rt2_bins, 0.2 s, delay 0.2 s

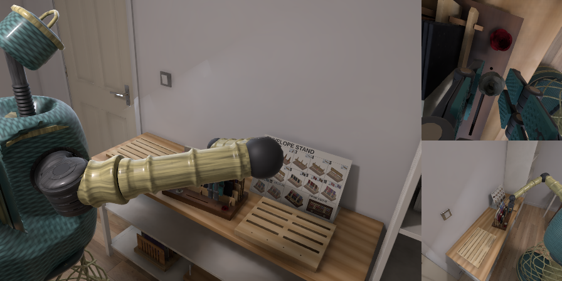R 679 -157 883, 0 0 -100, -95 -32 0, 31. Base. Camera -136 -992 1744, 61 65 -45, 74 -67 3

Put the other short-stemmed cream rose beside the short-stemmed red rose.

0 128 128 118 128 128 127 196 128 128 128
